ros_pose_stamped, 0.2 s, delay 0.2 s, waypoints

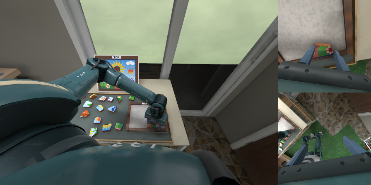R 362 -316 1281, 0 0 -100, 0 -100 0, 110. L 376 113 813, 0 0 -100, 6 -100 0, 58. Base. Head 32 46. Camera 98 43 1369, 59 37 -72, 53 -85 0
right_pose: {position: {x: 0.3619, y: -0.3160, z: 1.2810}, orientation: {x: -1.000, y: 0.000, z: 0.000, w: 0.000}}
right_gripper: {position: 0.1100}
left_pose: {position: {x: 0.3758, y: 0.1125, z: 0.8128}, orientation: {x: -0.999, y: -0.032, z: 0.001, w: 0.002}}
left_gripper: {position: 0.0581}
base: {forward: 0.0000, left: 0.0000, turn_left: 0.000}
head: {pan: 0.557, tilt: 0.802}

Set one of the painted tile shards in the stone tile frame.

right_pose: {position: {x: 0.3617, y: -0.3161, z: 1.2810}, orientation: {x: -1.000, y: 0.000, z: 0.000, w: 0.000}}
left_pose: {position: {x: 0.3749, y: 0.1120, z: 0.8117}, orientation: {x: -0.999, y: -0.032, z: 0.001, w: 0.002}}
left_gripper: {position: 0.0628}
base: {forward: -0.0005, left: 0.0006, turn_left: 0.000}
head: {pan: 0.543, tilt: 0.791}
